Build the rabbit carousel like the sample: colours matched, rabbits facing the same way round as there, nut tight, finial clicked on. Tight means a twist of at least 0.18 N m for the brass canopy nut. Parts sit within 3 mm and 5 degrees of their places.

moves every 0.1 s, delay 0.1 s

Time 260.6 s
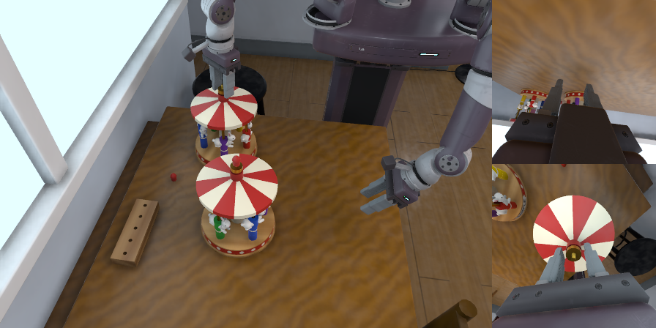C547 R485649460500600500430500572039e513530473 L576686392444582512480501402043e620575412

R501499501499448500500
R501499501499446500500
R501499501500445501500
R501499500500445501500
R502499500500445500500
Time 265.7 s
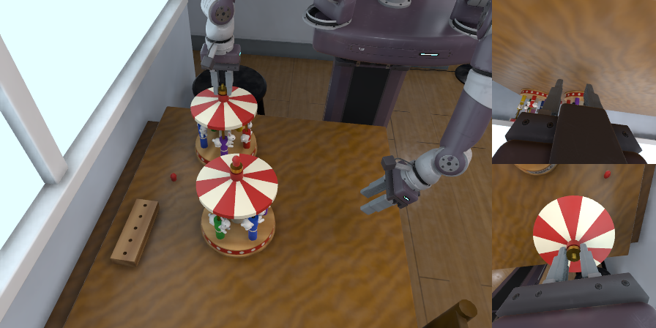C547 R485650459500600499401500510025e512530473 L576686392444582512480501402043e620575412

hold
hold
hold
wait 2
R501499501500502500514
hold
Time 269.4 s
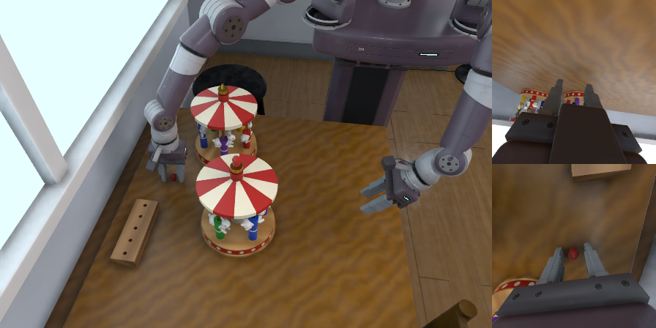C547 R447702427499600499400499507039e489594452 L576686392444582512480501402043e620575412

hold
hold
hold
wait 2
R501482501
R501464501
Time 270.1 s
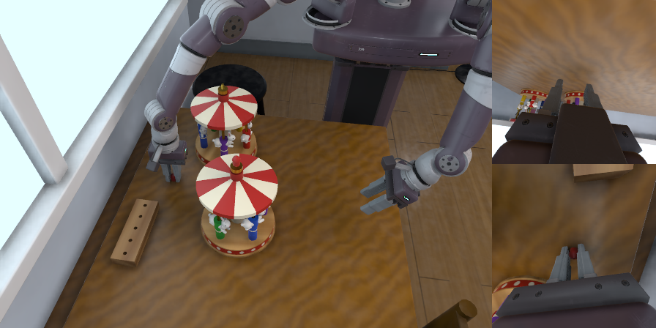C547 R448702427499600499400499506017e489594452 L576686392444582512480501402043e620575412

R500447500
R501438501
R504433503501502500500
R508434507501503499500
R515439513500504499500
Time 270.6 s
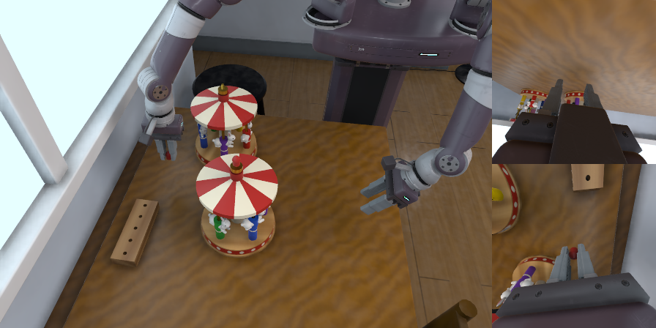C547 R448676427498600499400498507017e491569453 L576686392444582512480501402043e620575412

R522445520500505499500
R531452528500505499500
R538459534501505499500
R544466539501506499500
R547472541501506499500
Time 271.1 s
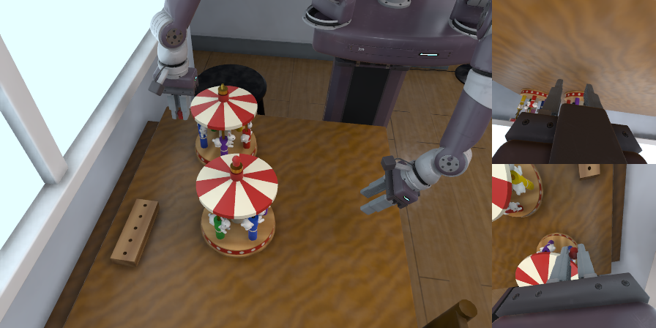C547 R461649438498600498401498515017e502541462 L576686392444582512480501402043e620575412

R547476541500505498500
R544480539500505498500
R534489530501503499500
R523499519
R512503509
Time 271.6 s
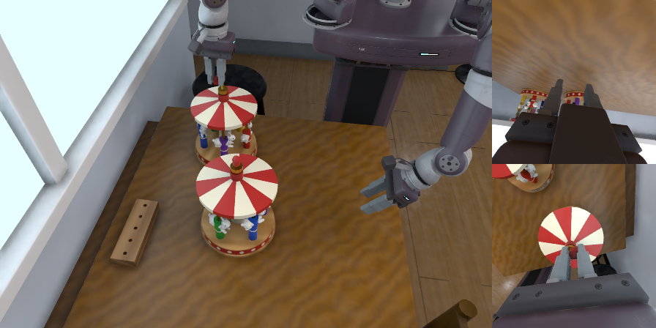C547 R482639457498600498403499524017e518524475 L576686392443582512480501402043e620575412

R504501504
hold
hold
hold
R501501501
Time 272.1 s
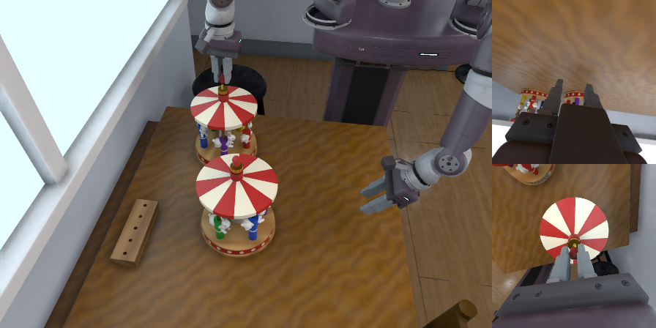C547 R485640460499600499403499524017e519524476 L576686392444582512480501402043e620575412

R501503501
R500504501
R500504500
R501504500
R502505501
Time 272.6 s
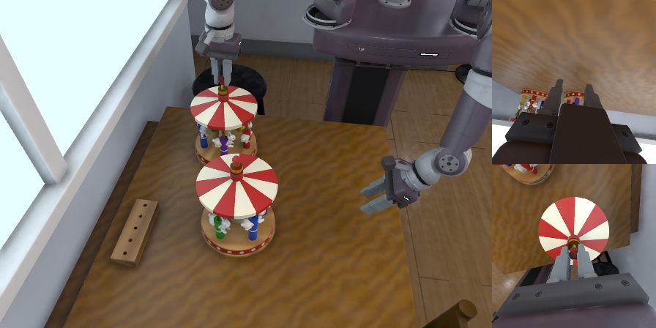C547 R485642459499600499403499524017e518525475 L576686392444582512480501402043e620575412

R502505501
R502504501
hold
hold
R501499501
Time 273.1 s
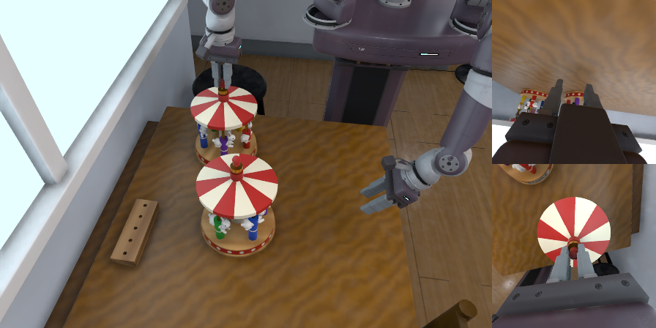C547 R485644459499600499403499524017e517526474 L576686392443582512480501402043e620575412

hold
hold
hold
R501499501500500500513
hold
hold
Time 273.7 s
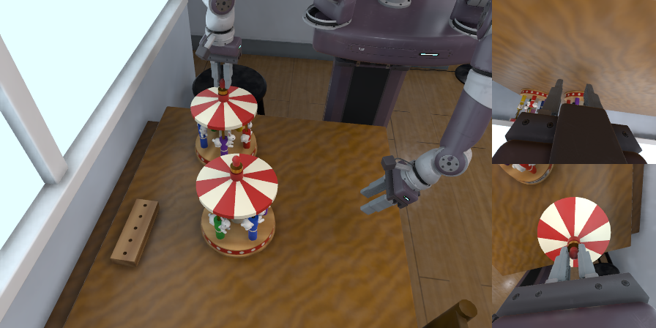C547 R485644459499600499403499524031e517526474 L576686392444582512480501402043e620575412

R501493501
R502486501
R502483501500499500500
R502484501
R501489501
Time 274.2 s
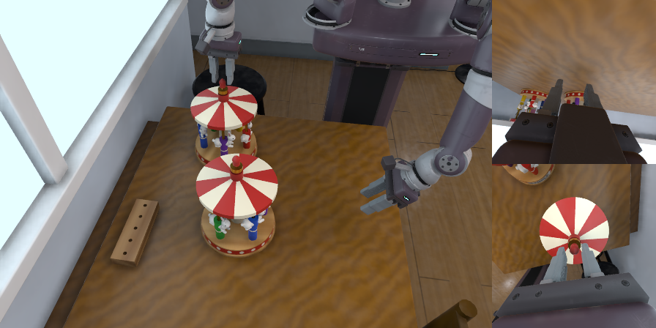C547 R485640459499600499403499523030e519524476 L576686392444582512480501402043e620575412

hold
hold
R501499500500500500470
hold
R501499501
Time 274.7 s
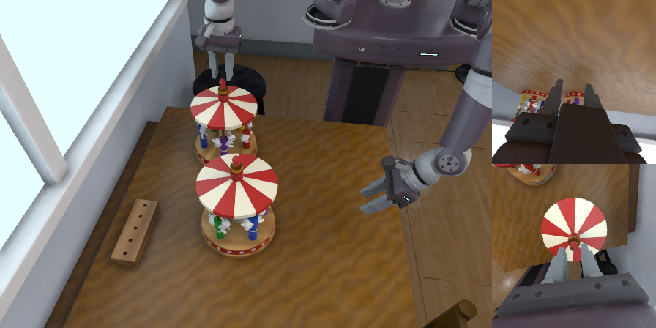C547 R485637459499600499403500523013e521522476 L576686392444582512480501402043e620575412

hold
hold
R501501501
R501503501
R501504501
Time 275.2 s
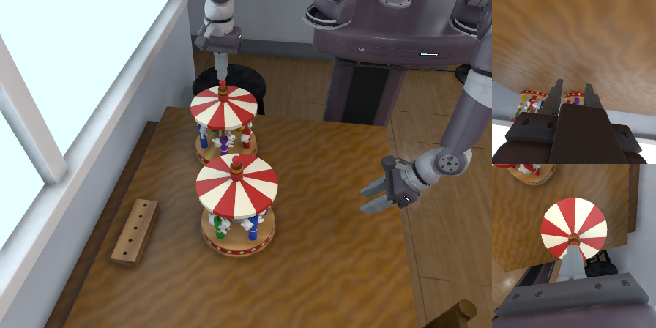C547 R485638459499600499403499523000e521522476 L576686392444582512480501402043e620575412

R501504501
R502505501
R502507501
R502509501
R501510500
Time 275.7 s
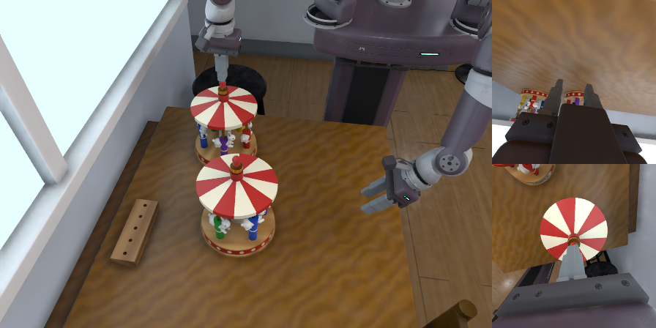C547 R485639459499600499403499523000e520523476 L576686392443582512480501402043e620575412

R501512500
hold
R501513500
R501512500
R501507501
R501501500
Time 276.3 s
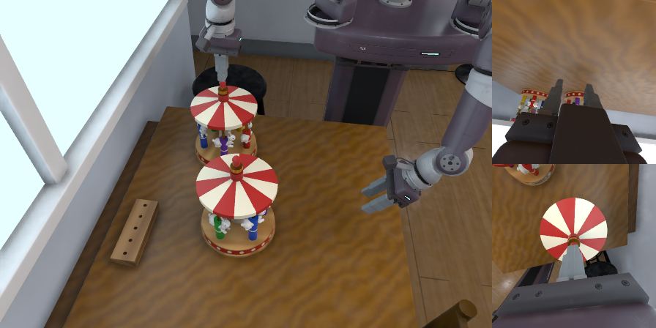C547 R485639459498600499403498523000e519523476 L576686392443581512480501402043e620575412

R501497500
R501494501500500500530
R502494502
hold
R502498501
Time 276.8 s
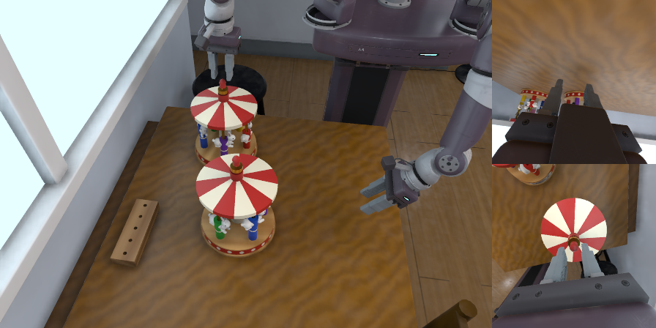C547 R485637459499600499403499523030e521522476 L576686392444582512480501402043e620575412

hold
R501504500
R501511500
R501515501
R501515501
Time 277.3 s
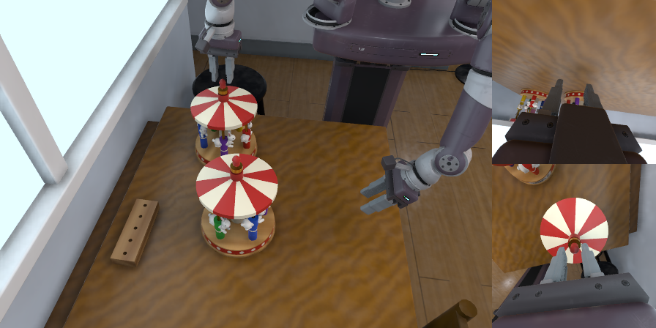C547 R485640459499600500403499523030e519524476 L576686392443582512480501402043e620575412

R501510501
hold
hold
R501498501500500500470
R501499501
